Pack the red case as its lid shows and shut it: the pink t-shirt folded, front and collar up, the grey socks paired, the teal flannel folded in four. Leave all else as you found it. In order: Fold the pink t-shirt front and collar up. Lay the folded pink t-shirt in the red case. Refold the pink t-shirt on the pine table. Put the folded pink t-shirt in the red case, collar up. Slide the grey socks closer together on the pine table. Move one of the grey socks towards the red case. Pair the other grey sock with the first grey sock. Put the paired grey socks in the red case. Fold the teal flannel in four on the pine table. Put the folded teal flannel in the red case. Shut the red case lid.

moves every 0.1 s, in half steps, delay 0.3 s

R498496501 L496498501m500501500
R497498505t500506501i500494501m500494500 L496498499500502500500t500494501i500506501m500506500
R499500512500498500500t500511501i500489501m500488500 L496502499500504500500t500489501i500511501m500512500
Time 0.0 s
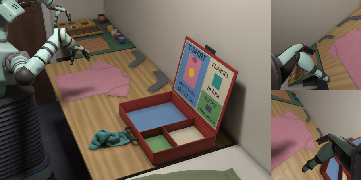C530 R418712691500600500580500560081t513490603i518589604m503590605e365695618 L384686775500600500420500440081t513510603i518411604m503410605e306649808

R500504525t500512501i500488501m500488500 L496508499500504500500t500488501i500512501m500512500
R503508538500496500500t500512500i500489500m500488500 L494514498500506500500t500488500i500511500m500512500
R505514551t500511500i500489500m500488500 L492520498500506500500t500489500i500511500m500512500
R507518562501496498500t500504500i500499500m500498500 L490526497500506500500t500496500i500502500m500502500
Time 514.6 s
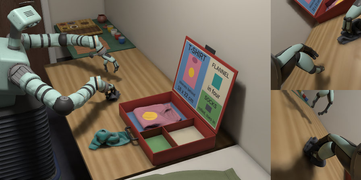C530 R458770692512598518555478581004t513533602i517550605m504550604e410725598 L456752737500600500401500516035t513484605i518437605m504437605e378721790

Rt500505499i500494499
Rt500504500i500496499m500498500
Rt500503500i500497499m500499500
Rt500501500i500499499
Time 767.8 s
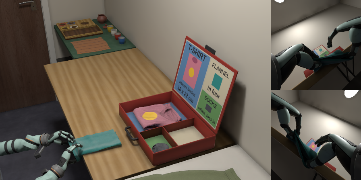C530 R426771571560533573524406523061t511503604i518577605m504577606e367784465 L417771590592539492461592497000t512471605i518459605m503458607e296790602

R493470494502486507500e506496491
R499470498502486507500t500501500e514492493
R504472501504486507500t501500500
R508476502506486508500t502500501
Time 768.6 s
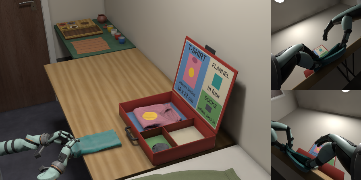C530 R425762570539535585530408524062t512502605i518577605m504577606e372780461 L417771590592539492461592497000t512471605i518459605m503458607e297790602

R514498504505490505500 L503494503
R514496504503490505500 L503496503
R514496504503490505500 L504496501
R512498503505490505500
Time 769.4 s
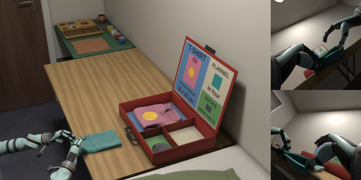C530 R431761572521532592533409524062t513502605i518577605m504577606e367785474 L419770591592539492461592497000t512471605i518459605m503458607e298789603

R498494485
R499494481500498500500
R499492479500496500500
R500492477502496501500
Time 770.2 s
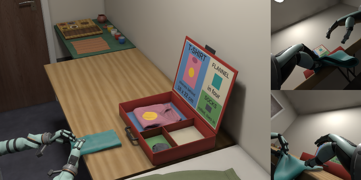C530 R431760565516530594534409524062t513502605i518577605m504577606e367785469 L419770591592539492461592497000t512471605i518459605m503458607e299789603

R498496491500498500500
hold
R499496498
R498496499
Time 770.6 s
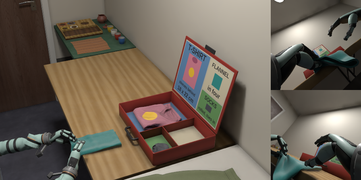C530 R431759562514530594534409524062t513502605i518577605m504577606e366784467 L419770591592539492461592497000t512471605i518459605m503458607e299789603

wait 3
R492502500501504496500t500494500i500505500m500505500
R486508498500506492500t500489499i500511500m500511500
R480518497501508488500t500490499i500510499m500511500
R476524496500512485500
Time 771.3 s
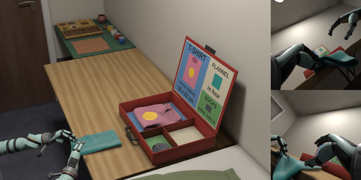C530 R431759561514530594533409524063t513502605i518577605m504577606e365785467 L419770591592539492461592497000t512471605i518459605m503458607e299789603

R476528496500512485500
R478530498499512487500
R479532503499514487500e458510518
R480532507500514485500e464506518
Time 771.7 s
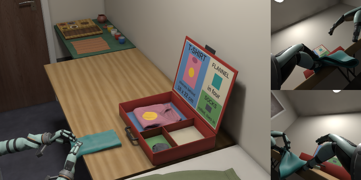C530 R427764561524528593526406521081t513491604i518588604m504588606e355788471 L419770591592539492461592497000t512471605i518459605m503458607e299789603

R480536511499512487500e464506526
R479536515499514487500e465504530
R483528518499514487500e472502528
R485520519499514487500e478502527
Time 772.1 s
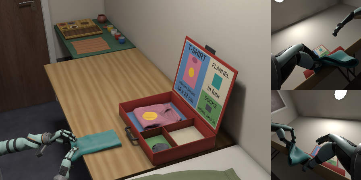C530 R423772562536525590519404519081t513491604i518588604m504589606e345790476 L419770591592539492461592497000t512471605i518459605m503458607e299789603

R491512520500510492500e488500524
R498504522502506494500e500500523
R504498526501506496500 L498496499
R507500529499506498500
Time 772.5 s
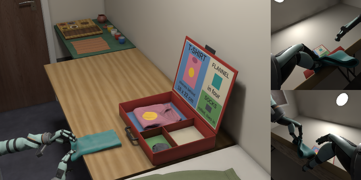C530 R420779565547521585512402518081t513491604i518588604m504589606e340790481 L419770591592539492461592497000t512471605i518459605m503458607e299789603

R509498527499506496500e517498521
R510498523501506496500e521498514
R510498517501506498500e515498512
R507496512e510500511
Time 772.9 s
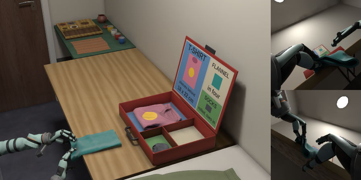C530 R422779572552519583509402517081t513491604i518588604m504589606e341790487 L419770591592539492461592497000t512471605i518459605m503458607e299789603

Re505500505
hold
R498496499
hold
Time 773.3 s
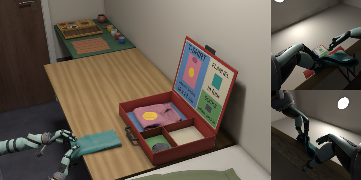C530 R424779575555518582508402516081t513491604i518588604m504589606e343790489 L419770591592539492461592497000t512471605i518459605m503458607e299789603

R498498499500502500500t500505501i500494501m500498500
R498496501t500508501i500492501m500496500
R497494505e507500498
R497494505498500499500t500504500i500495500m500496500e510500494
R495494503498502499500t500504500i500496500m500496500e505500495
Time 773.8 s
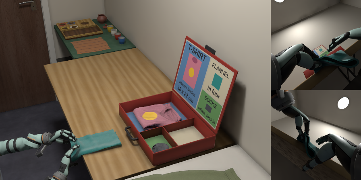C530 R424779575555518581509402516080t513494604i518584605m504588606e343790490 L419770591592539492461592497000t512471605i518459605m503458607e299789603

R494492500t500504500i500496500m500496500
R492492498499500502500t500504500i500496500m500496500
R493490496499500502500t500504500i500496500m500496500
R493490494500502500500t500504500i500496500m500495500
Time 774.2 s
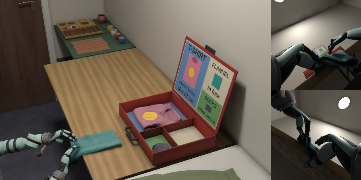C530 R423778576556519580509402517067t513500605i517577605m504582606e344790488 L419770591592539492461592497000t512471605i518459605m503458607e299789603

R493490494500502500500t500504500i500496500m500495500
R493488496t500504500i500496500m500495500
R495490497500502500500t500504500i500495500m500495500
R495490495t500504500i500495500m500495500
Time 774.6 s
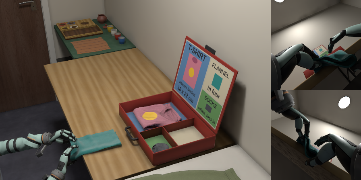C530 R422777576557520580510402517057t513505605i517572605m504577606e342790487 L419770591592539492461592497000t512471605i518459605m503458607e299789603

R493490494499500502500t500504500i500495500m500495500
R493490494499500502500t500504500i500495500m500495500
R493490494500502500500t500504500i500495500m500495500
R495490495t500504500i500495500m500495500
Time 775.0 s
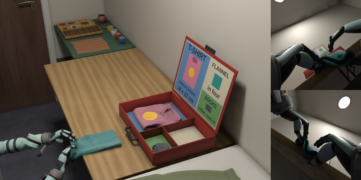C530 R421775575558520579510402517047t513509605i517567605m504571606e341790486 L419770591592539492461592497000t512471605i518459605m503458607e299789603

R497490495499502502500t500504500i500495500m500494500
R497490495497502503500t500504500i500494500m500494500
R497492495497500505500t500504500i500494500m500494500
R495492495498500506500t500505500i500494500m500494500
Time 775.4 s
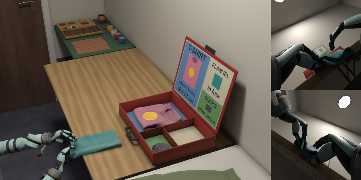C530 R420774574558521579511402518036t513514605i517560605m504565606e340790485 L419770591592539492461592497000t512471605i518459605m503458607e299789603

R495492495499502504500t500505500i500494500m500494500
R497492495499502504500t500505500i500494500m500494500
R499492496497502505500t500506500i500494500m500494500
R499494496497502505500t500506500i500494500m500494500
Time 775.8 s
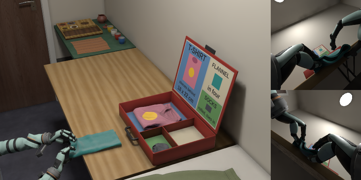C530 R419773573558525578515403519024t513519605i517553606m504557606e340790483 L419770591592539492461592497000t512471605i518459605m503458607e299789603

R497494497499500504500t500506500i500494500m500494500
R497496497499500504500t500506499i500493499m500494499
R499496498497502505500t499506499i500493498m500494499
R499494498497502505500t499507500i500494498m500494500
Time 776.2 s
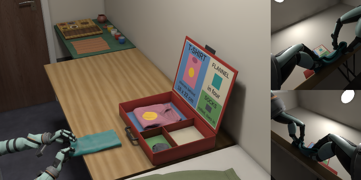C530 R419772572558528576519404521010t513525605i517546606m504550606e341790480 L419770591592539492461592497000t512471605i518459605m503458607e299789603

R499494498499502504500t499502500i500497499
R497496497499500504500t500502499i500498499m500494499
R496494499497500505500t501513496i499493497m500496497
R498494499497502505500t503528489i498484493m500492495
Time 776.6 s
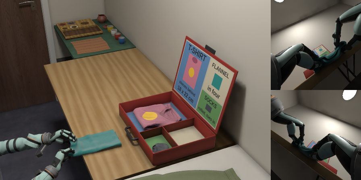C530 R419772571558532575523405523004t513527606i518543606m504544606e341790479 L419770591592539492461592497000t512471605i518459605m503458607e299789603

R499496498t505540479i497476486m501489492
Rt506541476i497473484m501487492
R498496499
hold
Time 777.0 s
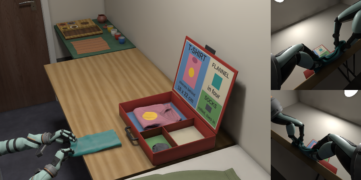C530 R419771571557536574527407524000t513529605i518542605m503541605e343790477 L419770591592539492461592497000t512471605i518459605m503458607e299789603

Rt506540476
L498496499498498499500
R501490498499500504500 L500492500497498503500
R505482497496500509500 L500484500496500507500
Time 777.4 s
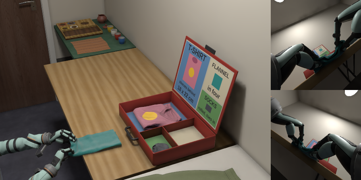C530 R419771571557536574527407524000t513530605i518542605m504542605e343790477 L419770591592539492461592497000t512471605i518459605m503458607e299789603

R509472498493500513500 L500474500496502509500
R511464497492502514500 L498464499495502513500e521484561
R511458497492504516500 L498458499492500514500e527480565
R509454496492504516500 L496454501492500514500e531478558
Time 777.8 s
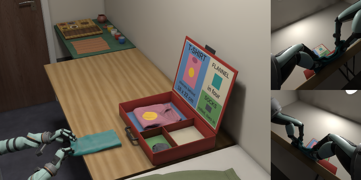C530 R420769571555540573531409526000t513530605i518542605m504542605e350789473 L419768591590542492457590495000t512471605i518459605m503458607e300788608

R507454496492502516500 L496452501494502515500
R507454498492502516500e564480500 L496452499494502515500
R505454497492502516500 L496452501494500515500
R501452496492502514500 L496452501494500515500
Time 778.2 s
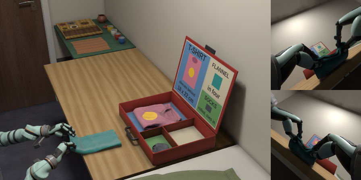C530 R422761570551551569543415531000t513530605i518541605m504542605e364786470 L418759591585551488448585490000t512471605i518459605m503458607e306784621

R501450498495500513500 L496450501495500513500
R501448498495500513500 L495448503495500513500
R501446498492500514500 L496446501496500515500
R501446498492500514500 L496444501496500515500
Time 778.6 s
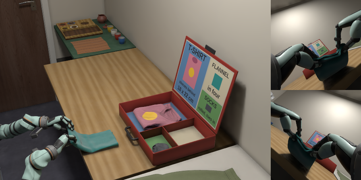C530 R423751570545560566553422535000t513530605i518541605m504542605e375782473 L418750591579560485438578487000t512471605i518459605m503458607e315780626

R501446496495502513500 L494446500494500515500
R503448497495502513500e541474542 L494448500495500513500
R501450498494500515500e541470542 L494450500495498513500
R501454498492500514500 L494452500495498513500
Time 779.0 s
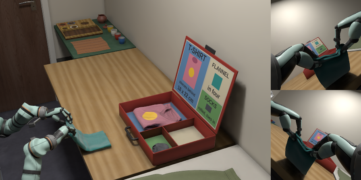C530 R423741570538568563561430538000t513530605i518541605m504542605e383778482 L417740591571568482430570484000t512471605i518459605m503458607e326775627

R501456498495502511500 L492454500495500511500
R499458498496502507500 L492458500496500509500
R495460495497500505500 L490458499498500508500e537470501
R493460494498500508500 L488458499498500508500e535470501
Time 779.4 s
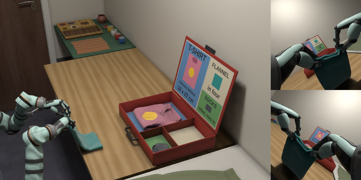C530 R423731570530574560567439542000t513530605i518541605m504542605e391772491 L416730590565573479424562481000t512471605i518459605m503459607e336770625

R493462494498502508500 L488460497498500508500e534472496
R493464494497502505500 L488462497497500505500e532474496
R493468494496500507500 L490466497497498505500
R493472494496500507500 L490472499496498507500
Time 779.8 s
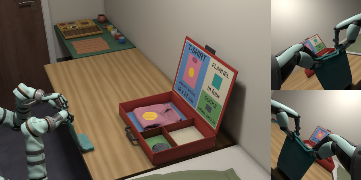C530 R422723570526577559571443543000t513530605i518541605m504542605e395766498 L414722590560577477420557480000t512471605i518459605m503459607e344763625

R493478494496502507500 L490478499496500507500
R493486496 L490484499498500506500
R493498496499500504500 L492494500499500504500
R495508495 L492506498
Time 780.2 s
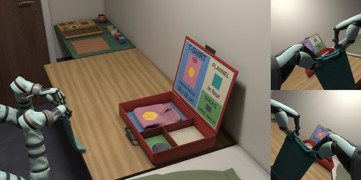C530 R420717569523579556573448544000t513530605i518541605m504542605e398762504 L412717589556579476418552478000t512471605i518459605m503459607e350759624

R497516495 L494516498
R495522495 L494520500
R497520497 L494518500
R499514498 L496512501
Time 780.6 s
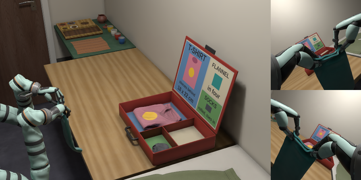C530 R419718568521580556574450544000t513530605i518541605m504542605e397763504 L411717588555580475416550478000t512471605i518459605m503459607e349760624

L498504501
hold
hold
hold
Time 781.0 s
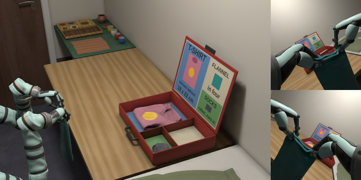C530 R418722568521580556574450544000t513530605i518541605m504542605e395766502 L410721588555580475416550478000t512471605i518459605m503459607e346763624

L498496501
hold
hold
hold
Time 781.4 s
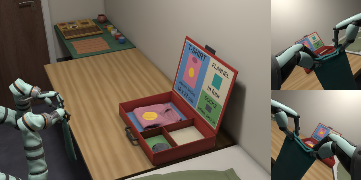C530 R418722568521580556574450544000t513530605i518541605m504542605e395766502 L410722588554580475416550478000t512471605i518459605m503459607e346763624

hold
hold
hold
hold
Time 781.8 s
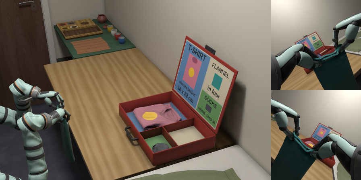C530 R418722568521580556574450544000t513530605i518541605m504542605e395766502 L410722588554580475416550478000t512471605i518459605m503459607e346763624

hold
hold
hold
hold
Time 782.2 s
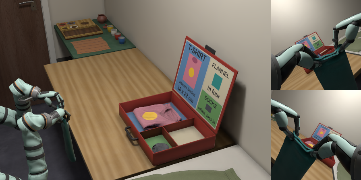C530 R418722568521580556574450544000t513530605i518541605m504542605e395766502 L410722588554580475416550478000t512471605i518459605m503459607e346763624

hold
hold
hold
hold
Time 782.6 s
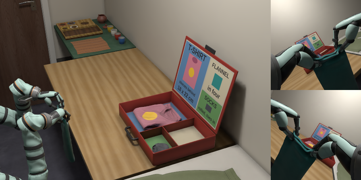C530 R418722568521580556574450544000t513530605i518541605m504542605e395766502 L410722588554580475416550478000t512471605i518459605m503459607e346763624

R507502498500502500500 L503498505
R513506499499502502500 L511500507499500502500
R520508503499502502500 L518504511
R529510508 L523508514
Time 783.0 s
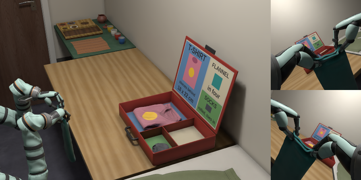C530 R419722568521580556574450544000t513530605i518541605m504542605e395766501 L410722588554580475416550478000t512471605i518459605m503459607e346763624

R534512511 L529512516
R537512510 L532512519
R539512510 L534512519
R539514510 L535512517
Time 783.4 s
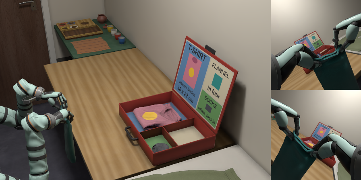C530 R423725570520581555575451544000t513530605i518541605m504542605e395766500 L415724590553581475416549478000t512471605i518459605m503459607e345763625

R539514510 L534510519
R541512511500502500500 L536510520498500501500
R540512512499502502500 L538510520
R542512513m501486491 L538510520
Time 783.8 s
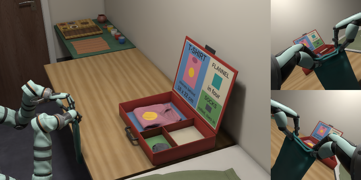C530 R432728573520581555575451544000t513530605i518541605m504542605e396765498 L423728593553581475416549479000t512471605i518459605m503459607e345763626

R544512513499500502500 L540510521499498502500
R544512513 L540510521
R541514511499502502500 L536510520
R537514510 L534510519500500500500
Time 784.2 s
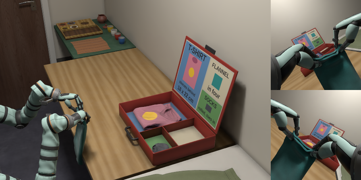C530 R440731577519581555576452544000t512530605i518541605m503542605e398763498 L432731597552581474415548478000t512471605i518459605m503459607e346761626

R537514510 L532512519499500502500
R535518509498502499500 L530516518
R535520509 L530518518498498499500
R535520509499500502500 L530518518
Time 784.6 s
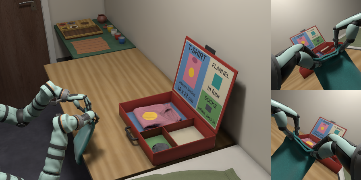C530 R449735580518582555577454544000t512530605i518541605m503542605e400761498 L441734600551582474414546478000t512471605i518459605m503459607e348759626

R535520509 L531518516500498500500
R533522509500502500500 L531518516
R531522506t506540476 L527518515499500502500
R528520505 L523518514
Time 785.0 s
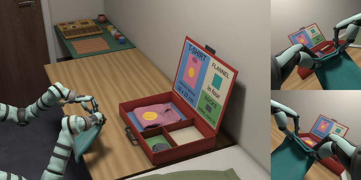C530 R456739583516582554577455545000t512530605i518541605m503542605e401759499 L448739604550582473414545477000t512471605i518459605m503459607e349758626

R524518504498502501500 L521514514
R520514503 L517512513
R516510502 L510508509499500502500
R509506498 L504502507
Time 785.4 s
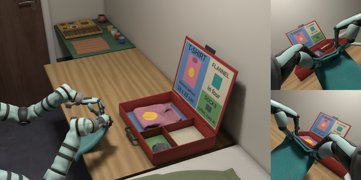C530 R462744586516583554578456545000t512530605i518541605m503542605e402758501 L454744606549583473413544477000t512471605i518459605m503459607e351756625

R501502496501500498500 L497498503501498498500
R494500492501500496500 L490496499502498494500
R487498488502502494500 L482496497503500495500
R481496487502502494500 L476494496503500495500
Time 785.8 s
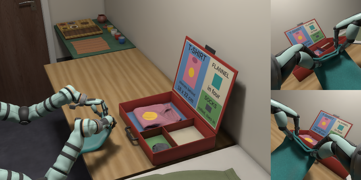C530 R465746587516583554578456545000t512530605i518541605m503542605e402758501 L457745607548583473413543477000t512471605i518459605m503459607e352756625

R475496485501500496500 L471494492502500494500
R472498482502500494500 L467496491501500496500
R472498482502502494500 L465494491501500496500
R471496484502502494500 L466494489502500494500
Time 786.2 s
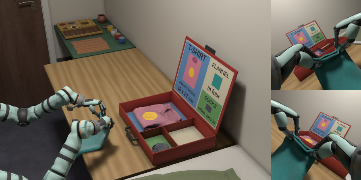C530 R461746586519581555576453544000t512530605i518541605m503542605e400761499 L453745606552582474415547478000t512471605i518459605m503459607e348760625

R471498484502500494500 L467494491503500495500
R473498485501500496500 L469496492503500495500
R475502483502500494500 L471500492502500494500
R475506485502500492500 L471502492502500492500
